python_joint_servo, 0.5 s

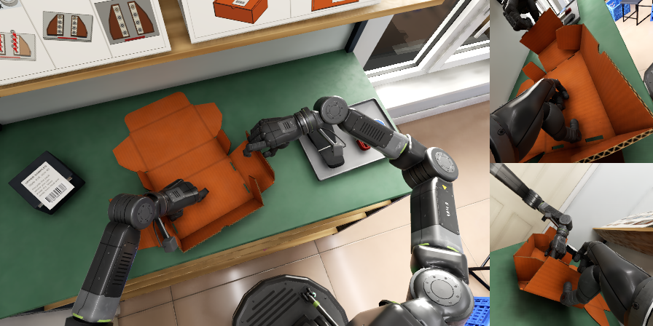R joints 71 57 -50 95 134 -53 -58, 531 -160 956, 17 61 -77, 20 75 63, 30, tips 16 15 107, 16 78 107, 6 44 75, -10 40 66, -21 39 59. L joints 96 30 -85 81 110 -63 -42, 549 43 849, 1 0 -100, -5 100 0, 29, tips 15 -16 107, 16 -77 107, 6 -44 74, -9 -40 66, -21 -39 59. Torso joints 176. Base. Camera 308 65 1652, 29 -26 -92, -61 -79 3
right.servo_j([1.231, 1.001, -0.871, 1.664, 2.337, -0.920, -1.007])
right.gripper.move(0.030)
right.move_thumb(0.016, 0.015, 0.107)
right.move_index(0.016, 0.078, 0.107)
right.move_middle(0.006, 0.044, 0.075)
right.move_ring(-0.010, 0.040, 0.066)
right.move_little(-0.021, 0.039, 0.059)
left.servo_j([1.682, 0.530, -1.484, 1.420, 1.915, -1.101, -0.726])
left.gripper.move(0.029)
left.move_thumb(0.015, -0.016, 0.107)
left.move_index(0.016, -0.077, 0.107)
left.move_middle(0.006, -0.044, 0.074)
left.move_ring(-0.009, -0.040, 0.066)
left.move_little(-0.021, -0.039, 0.059)
torso.move(0.176)
base.move(0.000, 0.000, 0.000)

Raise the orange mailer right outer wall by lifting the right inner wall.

right.servo_j([1.398, 0.831, -1.030, 1.691, 2.123, -0.789, -0.750])
right.move_thumb(0.015, 0.016, 0.107)
right.move_middle(0.006, 0.043, 0.074)
left.servo_j([1.658, 0.526, -1.492, 1.408, 1.915, -1.094, -0.748])
left.gripper.move(0.032)
left.move_thumb(0.013, -0.015, 0.109)
left.move_index(0.015, -0.080, 0.109)
